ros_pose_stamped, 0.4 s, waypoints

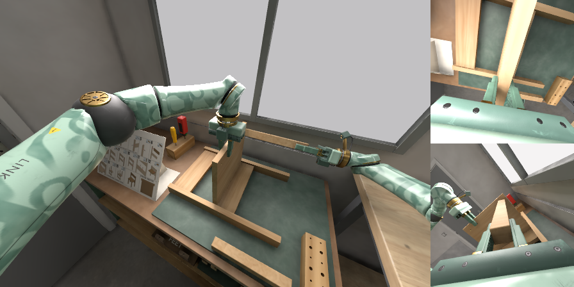R 630 -299 258, 41 91 1, 81 -36 -47, 32. L 561 -8 274, -1 1 -100, -41 -91 0, 20. Base. Head 3 36. Camera 158 5 608, 80 5 -59, 6 -100 0
right_pose: {position: {x: 0.6300, y: -0.2985, z: 0.2585}, orientation: {x: -0.667, y: -0.227, z: -0.487, w: 0.516}}
right_gripper: {position: 0.0316}
left_pose: {position: {x: 0.5613, y: -0.0079, z: 0.2741}, orientation: {x: -0.978, y: 0.210, z: 0.004, w: 0.003}}
left_gripper: {position: 0.0198}
base: {forward: 0.0000, left: 0.0000, turn_left: 0.000}
head: {pan: 0.059, tilt: 0.635}

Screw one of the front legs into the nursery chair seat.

right_pose: {position: {x: 0.6307, y: -0.2988, z: 0.2592}, orientation: {x: -0.702, y: 0.087, z: -0.217, w: 0.672}}
right_gripper: {position: 0.0216}
left_pose: {position: {x: 0.5605, y: -0.0088, z: 0.2744}, orientation: {x: -0.977, y: 0.212, z: 0.004, w: 0.001}}
left_gripper: {position: 0.0000}
